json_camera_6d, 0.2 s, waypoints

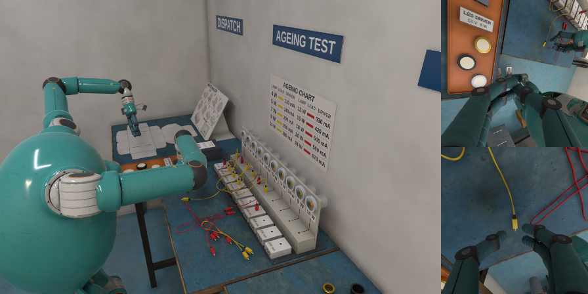R -152 175 1334, -1 89 45, -8 45 -89, 24, tips 0 -21 145, 12 20 147, -12 20 147. L -405 -67 1480, 27 96 -2, 40 -13 -91, 0, tips 0 5 144, 12 -3 146, -12 -3 146. Base. Camera 824, -3 -89 -45
{"right": {"position": [-0.152, 0.175, 1.334], "rotation": [0.997, 0.049, -0.066, -0.081, 0.449, -0.890], "gripper": 0.024, "thumb": [0.000, -0.021, 0.145], "index": [0.012, 0.020, 0.147], "middle": [-0.012, 0.020, 0.147]}, "left": {"position": [-0.405, -0.067, 1.480], "rotation": [0.877, -0.241, 0.416, 0.395, -0.129, -0.909], "gripper": 0.000, "thumb": [0.000, 0.005, 0.144], "index": [0.012, -0.003, 0.146], "middle": [-0.012, -0.003, 0.146]}, "base": [0.000, 0.000, 0.000]}

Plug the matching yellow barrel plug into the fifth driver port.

{"right": {"position": [-0.151, 0.187, 1.339], "rotation": [0.997, 0.048, -0.066, -0.080, 0.456, -0.886], "gripper": 0.024, "thumb": [0.000, -0.022, 0.145], "index": [0.012, 0.020, 0.147], "middle": [-0.012, 0.021, 0.147]}, "left": {"position": [-0.405, -0.067, 1.480], "rotation": [0.877, -0.240, 0.416, 0.395, -0.129, -0.909], "gripper": 0.000, "thumb": [0.000, 0.004, 0.144], "index": [0.012, -0.002, 0.145], "middle": [-0.012, -0.002, 0.146]}, "base": [0.000, 0.000, 0.000]}
